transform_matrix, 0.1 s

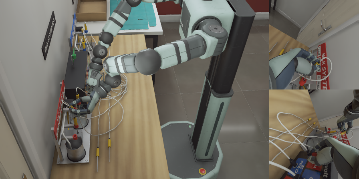R 572 112 100, 34 -2 -94, 6 100 0, 6, tips 12 26 105, 13 54 105, 6 36 60, -8 34 55. L 628 323 220, 100 6 -4, 8 -82 56, 5, tips 13 -31 104, 19 -48 105, 5 -49 105, -9 -35 49. Base. Camera 437 1112 1039, -6 -73 -68, -100 7 1
right matrix: -0.938 0.063 0.342 0.572 0.059 0.998 -0.023 0.112 -0.342 -0.002 -0.940 0.100; gripper: 0.006; thumb: 0.012 0.026 0.105; index: 0.013 0.054 0.105; middle: 0.006 0.036 0.060; ring: -0.008 0.034 0.055
left matrix: -0.001 0.075 0.997 0.628 0.564 -0.823 0.063 0.323 0.826 0.563 -0.041 0.220; gripper: 0.005; thumb: 0.013 -0.031 0.104; index: 0.019 -0.048 0.105; middle: 0.005 -0.049 0.105; ring: -0.009 -0.035 0.049
base: 0.000 0.000 0.000

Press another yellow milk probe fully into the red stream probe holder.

right matrix: -0.939 0.037 0.341 0.564 0.034 0.999 -0.015 0.113 -0.341 -0.003 -0.940 0.098; index: 0.013 0.052 0.105; middle: 0.005 0.036 0.062
left matrix: 0.010 0.077 0.997 0.628 0.569 -0.820 0.058 0.314 0.822 0.567 -0.052 0.205; gripper: 0.000; thumb: 0.020 -0.070 0.077; index: 0.016 -0.027 0.094; middle: 0.004 -0.027 0.091; ring: -0.009 -0.036 0.047
